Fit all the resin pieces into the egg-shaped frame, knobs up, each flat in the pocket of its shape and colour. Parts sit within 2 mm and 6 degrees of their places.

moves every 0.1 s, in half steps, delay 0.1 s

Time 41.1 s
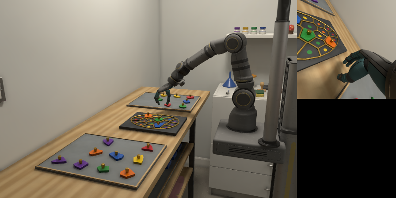C516 R519611619498600501400498503033t513516605i520562605m505563606e602528580

R598500615498552498500
R598502617498552498500
R596502617500552498500
R596508613500550498500
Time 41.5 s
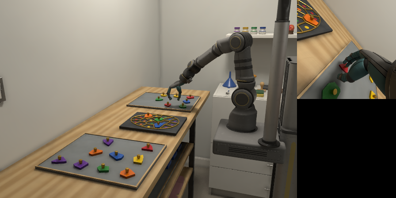C516 R536611639499600500406499535033t513517605i520562605m505563606e607527580

R589512604500546498500
R568518580500536498500
R546520554500526498500
R523514528
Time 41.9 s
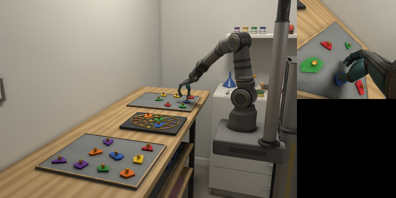C516 R553614659499600499421500561033t513517605i520562605m505563606e605528584

R509508513
hold
hold
hold
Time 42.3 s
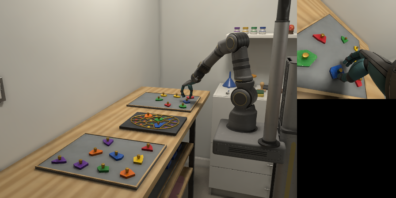C516 R555615661500600500424500565033t513517605i520562605m505563606e604528585

hold
hold
R498500500
hold
R496500500
R498500500
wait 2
R500508500t500506500i500495500m500494500
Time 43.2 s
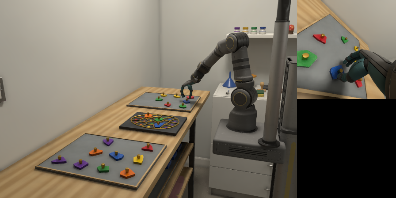C516 R555615661500600500424500564033t513517605i520562605m505563606e604528585

R500516500
R498522500t500506500i500495500m500494500
R498520500t500506500i500495500m500494500
R500516500t500505500i500495500m500494500
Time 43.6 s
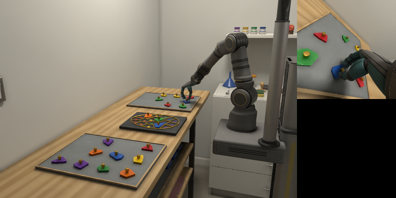C516 R555618661500600500423500564021t513523605i520557605m505556606e603529586

R500510500t500506499i500495500m500494499
Rt499506499i500494500m500493499
Rt499505500i500494500m500494500
Rt500499500i500494500m500499500
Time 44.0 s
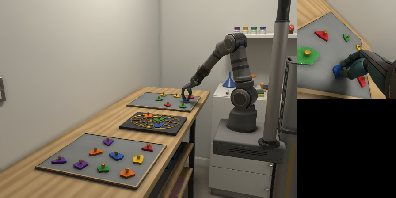C516 R555620661500600500424500564008t513529605i520549606m505549606e602529587

Ri500494500
Ri500494500m500501499
R500498500t500507499i499498499m500496499
R500486500t500512497i499498498m500494498
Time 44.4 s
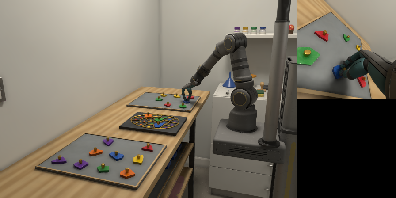C516 R555620661500600500424500564006t513528605i520544606m505549605e602529587

R500472500t500509497
R495450492502496500500t501509497i499497498
R490438481500486498500t500508498
R477448450500466496500
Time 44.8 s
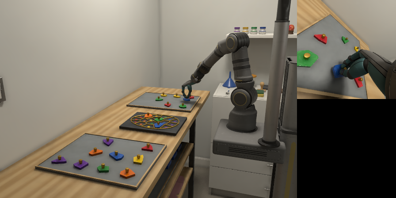C516 R555614660500600500423500563004t513530604i520545605m506549606e604528585

R464468423497446494500m499494497
R451488394497428494500i500498499
R446494381497416492500t500509497i500497499m499493497
R443498373495412492500t500510497i499497499m500493497
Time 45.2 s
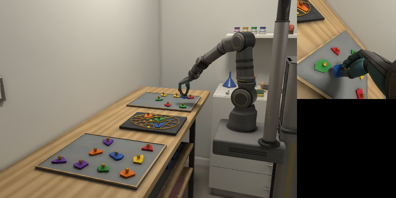C516 R547608643504600500404504528004t513530605i520545605m505548606e610527579

R443500373493410491500t500511496
R443500373491410493500i499497499m500492497
R443500371491410493500
R443500371489412493500
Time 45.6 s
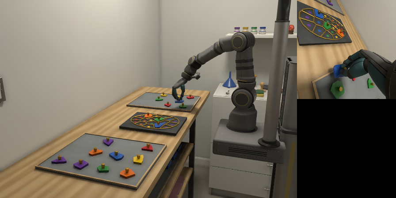C516 R539608623509600500402508481003t513531604i520545605m505549606e609527579

R441502371487412491500
R441502373487412491500
R441502371485410491500
R443500371485412493500e418522500
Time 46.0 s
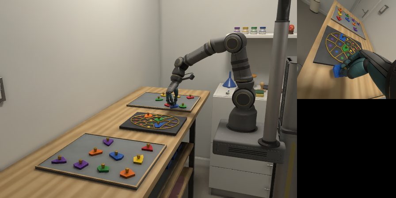C516 R529608600514599500427510432003t513531604i520545605m505548606e601528580

R445502373483414494500
R448510381483418494500
R453520394485426493500
R466526423487448495500m499491495
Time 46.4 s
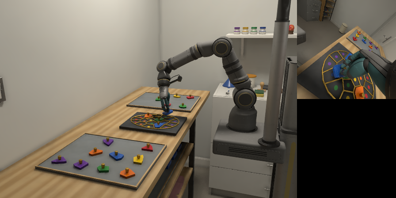C516 R518610576519598500477504403003t513531604i520545605m505548606e582535580

R479526454492468497500
R492518481
R497512494t499509497i500499499m500493496
Rt498507498i500499500m500494497
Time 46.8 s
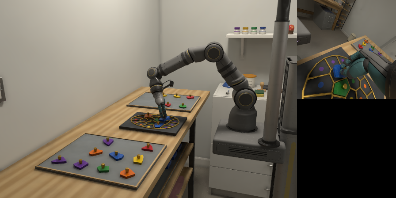C516 R516614569521598499491501400003t514531604i520545605m504548605e576539580

R500502502500500502500
hold
hold
hold
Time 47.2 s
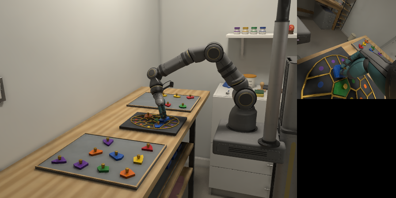C516 R516614570520598499491501400004t513530605i520545605m505548605e576538580

hold
hold
R502498502
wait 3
R500500502496486498500
R500500504494474499500
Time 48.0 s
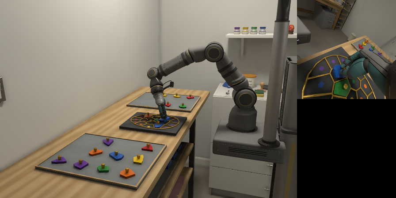C516 R516614570520598499493501400004t513530605i520545605m505548605e576539580

R500506504492472499500
R500508502494480499500
R500510500
R500510500500496500500
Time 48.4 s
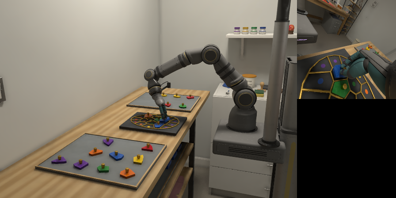C516 R516615570521598498507497400004t513530605i520545605m504548605e572541581

R496506500
R494504501500500504500t497508497
R496502502499500514500
R502506502498500524500
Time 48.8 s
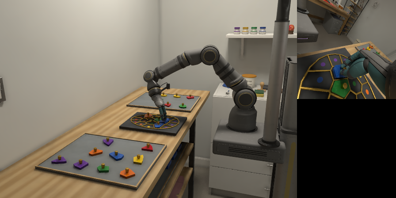C516 R515616570520598499507497400004t513530605i520545605m504548605e571542581

R508508503497500530500
R510510501497500528500
R508506501498500520500t498509497m500493496
Rt498510497i499498499m500492496
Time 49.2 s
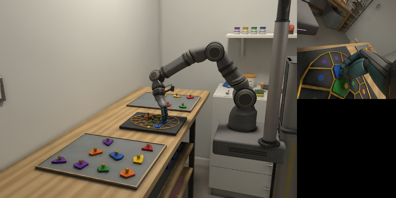C516 R516618570503600497508497400004t513530604i520545605m504548605e577538581

Rt498508497i499499499m500493497
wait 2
Rt499504499m500497499
R500498500t500500501i500499500m500500499
Rt500499500i500501500m500501500
R500496502t500499500i500502500m500502500
R500492502t500498499i500503500m500502500
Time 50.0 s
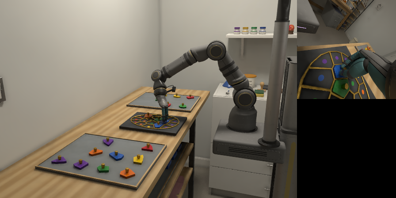C516 R516618570501600497508497400006t513528605i519545605m505549605e579537581

R500484502t500498500i500503500m500503500
R500476502t500492500i500510501m500508500
R503468508500502500500t500489500i500514501m500511500
R511472531500510500500t500491500m501509500
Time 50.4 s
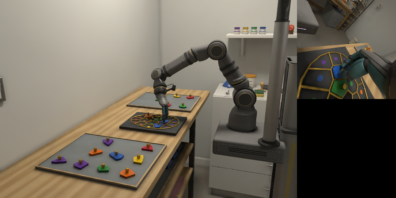C516 R517615570501600497508497400018t513523605i520553605m505555605e580536581

R524480560500520500500
R540490598500532500500
R551496626500540500500
R558498641502544498500
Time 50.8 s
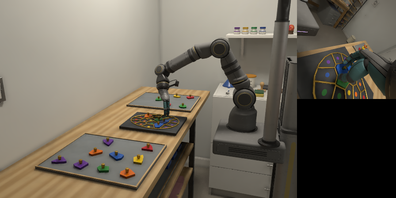C516 R521611582500600497494497400032t513517605i520561606m505562605e586533583

R561500647502546498500
R563500646502548498500
R563500648502548498500
R561500647502548498500
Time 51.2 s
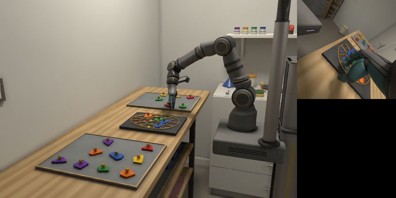C516 R530611604500600498470498405033t513516605i520562606m506562605e590532587

R561500647502548500500e498512536
R561500647502548500500
R561500647502548500500
R561500649502548498500
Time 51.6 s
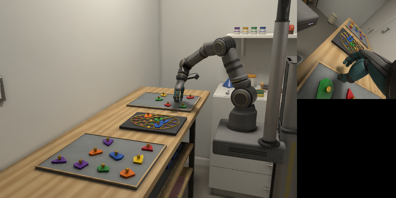C516 R541611630500600498443498418033t513516605i520562606m506562605e591534593

R561500649502548500500
R561500647502548500500
R561502645502548500500
R558508641502548500500
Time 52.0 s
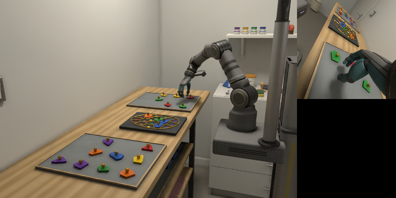C516 R554611660500600498419499441033t513516605i520562606m506562605e590542608

R554514633504544500500
R543518602504534500500
R527518570502524500500
R512514535
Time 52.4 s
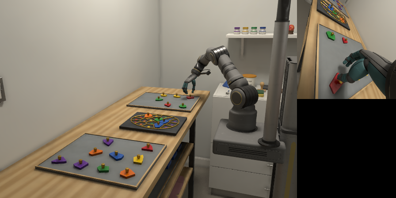C516 R563614681500600499407500463033t513516605i520562606m506562605e592550619

R504508516
hold
hold
hold
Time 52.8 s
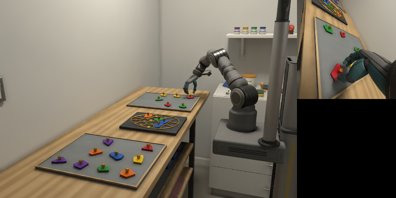C516 R564615685500600500406500466033t513516605i520562606m506562605e593552621

hold
R498500498
hold
R496500496
hold
R498498498
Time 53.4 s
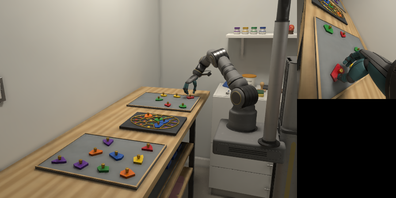C516 R564615684500600500406500466033t513516605i520562606m506562605e592552620

hold
hold
R500508500t500506500i500494500m500495500
R500516500
R500522500t500506500i500494500m500495500
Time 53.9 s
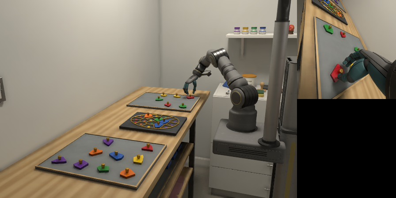C516 R564616684500600500406500466028t513519605i520559606m506560605e592551620

R498520500t500505500i500493500m500495500
R498514500t500505500i500494500m500495500
R498510500t500504500i500493500m500495500
Rt500505500i500493500m500495500
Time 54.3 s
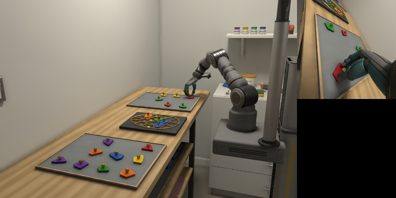C516 R564619684500600500406500466014t513525605i520551606m505553605e592552621

R500502500t500505500i500493500m500495500
Rt500505500i500494499m500495500
Rt500500499i500497499m500494500
Rt500505498i499496498m500498498
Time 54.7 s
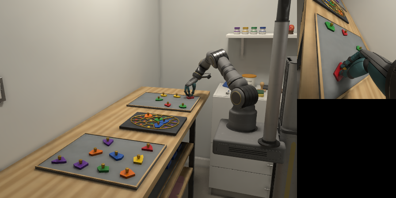C516 R564620684500600500406500466006t513528605i520544606m506548606e592553621

R500498500t501510497i499495499m500497498
R500486500t501511497e493498495
R498470498
R491450491500502500500m499496498
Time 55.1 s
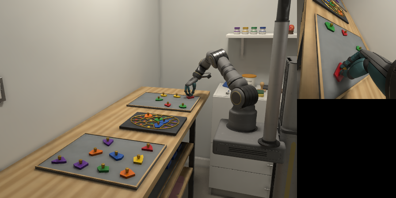C516 R564618684500600500406500466004t513529604i520544606m506549606e592552621

R482438480500504500500i499496498
R459448452498508500500
R434468424496512498500
R413486396494516499500t501509497m500495497
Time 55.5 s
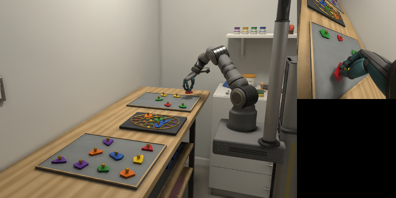C516 R559609679500600499405500469003t513530604i520543605m505549605e591548616

R402494383492518499500t501510497i499496499m500494497
R397498378492520499500t501511497
R395498376492520499500
R395498376492520497500
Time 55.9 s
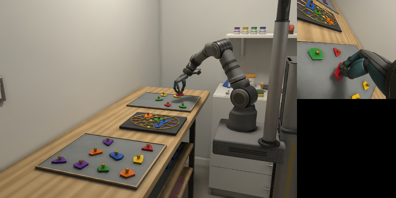C516 R542608659500600495402499480002t513531604i521542606m505549605e590537601

R395498376492520497500i498496498
R397500378494520497500
R397500378494520499500
R397500378494520499500
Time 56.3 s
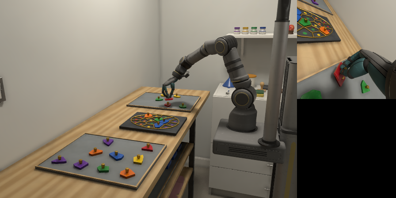C516 R524608636502600491400501493002t513531604i520542605m505549605e592532589

R395498376492520497500
R395498376494520497500
R395498378494520497500
R395500378494520499500e460514460
